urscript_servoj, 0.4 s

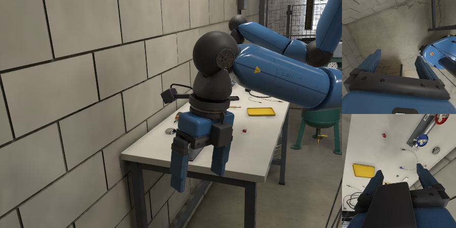R joints 20 12 105 0 -108 -142, 499 -369 229, 14 -5 -99, 84 53 9, 94. L joints 30 20 93 4 -105 114, 518 450 229, 15 2 -99, -60 -79 -11, 94. Torso joints 845. Base. Camera 439 957 524, 23 -92 -32, -97 -22 -6
servoj([0.3502, 0.2078, 1.8250, -0.0006, -1.8814, -2.4797]) # right
rq_move(0) # right
servoj([0.5174, 0.3476, 1.6209, 0.0617, -1.8273, 1.9873]) # left
rq_move(0) # left
set_torso([0.845])
set_base([0.000, 0.000, 0.0000])

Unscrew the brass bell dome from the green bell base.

servoj([0.3504, 0.2073, 1.8254, -0.0002, -1.8806, -2.4797]) # right
set_base([0.003, -0.016, 0.1379])
